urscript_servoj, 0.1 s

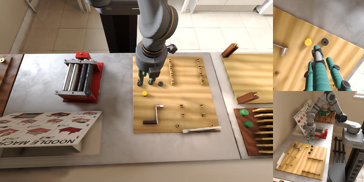R joints 19 -52 31 111 -11 44 45, 499 143 116, 0 0 -100, -39 -92 0, 38. Torso joints 769. Base. Camera 764 80 632, -37 3 -93, 3 100 2
servoj([0.3231, -0.9095, 0.5432, 1.9376, -0.1988, 0.7713, 0.7900])
rq_move(180)
set_torso([0.769])
set_base([0.000, 0.000, 0.0000])

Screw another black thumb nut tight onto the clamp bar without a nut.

servoj([0.2802, -0.9319, 0.5688, 1.9050, -0.2027, 0.7808, 0.6093])
set_base([0.000, 0.000, 0.0001])
